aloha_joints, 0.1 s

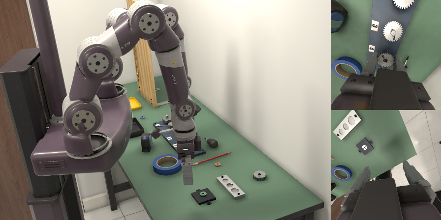R joints -15 23 26 122 0 9 15, 331 -114 177, 0 0 -100, 0 -100 0, 94. L joints 33 35 47 94 3 4 82, 317 355 62, 0 -1 -100, 89 46 0, 47. Torso joints 814. Base. Camera 374 -1259 933, -7 90 -43, 99 3 -10
[0.578, 0.612, 0.827, 1.637, 0.048, 0.068, 1.426, 0.50, -0.269, 0.394, 0.455, 2.136, 0.000, 0.157, 0.269, 1.00, 0.814, 0.000, 0.000, 0.000]

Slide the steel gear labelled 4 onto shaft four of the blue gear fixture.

[0.579, 0.620, 0.827, 1.634, 0.045, 0.066, 1.428, 0.30, -0.269, 0.394, 0.456, 2.136, -0.001, 0.156, 0.269, 1.00, 0.814, 0.000, 0.000, 0.000]
